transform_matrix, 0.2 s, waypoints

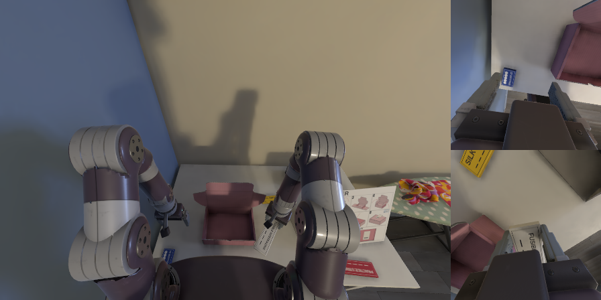R 333 -222 896, 1 -1 -100, -56 -83 0, 53. L 294 218 971, 0 0 -100, 0 -100 0, 94. Base. Camera 24 1 1652, 73 1 -69, 2 -100 0
right matrix: 0.831 -0.557 0.013 0.333 -0.556 -0.831 -0.012 -0.222 0.018 0.003 -1.000 0.896; gripper: 0.053
left matrix: 1.000 0.002 0.003 0.294 0.002 -1.000 0.002 0.218 0.003 -0.002 -1.000 0.971; gripper: 0.094
base: 0.000 0.000 0.000

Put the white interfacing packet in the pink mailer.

right matrix: 0.611 -0.791 0.009 0.332 -0.791 -0.611 -0.007 -0.185 0.011 -0.003 -1.000 0.899; gripper: 0.048
left matrix: 1.000 0.002 0.003 0.294 0.001 -1.000 0.002 0.219 0.003 -0.002 -1.000 0.971
